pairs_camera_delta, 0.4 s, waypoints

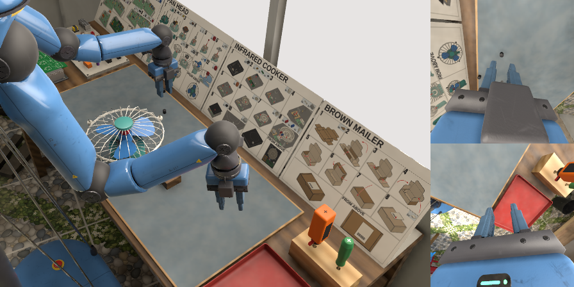R 40 147 1123, 11 71 70, 98 2 -17, 36. L -183 -189 1636, -3 72 69, -78 41 -47, 27. Base. Camera 1131, 3 -72 -70

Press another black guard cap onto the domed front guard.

R: position x=-1 y=+37 z=+36 | L: position x=-1 y=+36 z=+35 | base forward=+0 left=+0 turn_left=+0.0
